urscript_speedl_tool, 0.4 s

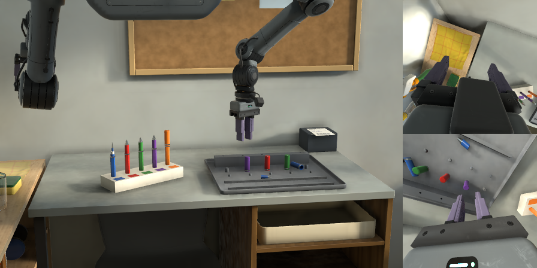R 143 452 1891, 0 100 0, -79 0 -61, 27. L -546 253 1868, -24 90 37, 94 12 30, 94. Base. Camera 579, 0 23 97, 100 0 0

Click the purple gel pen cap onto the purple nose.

speedl(in_tool([0.015, -0.023, 0.095, 0.00, 0.00, 0.00]), a=5) # right
rq_move(181) # right
speedl(in_tool([0.000, 0.000, 0.000, 0.00, 0.00, 0.00]), a=5) # left
rq_move(0) # left
set_base([0.000, 0.000, 0.000])
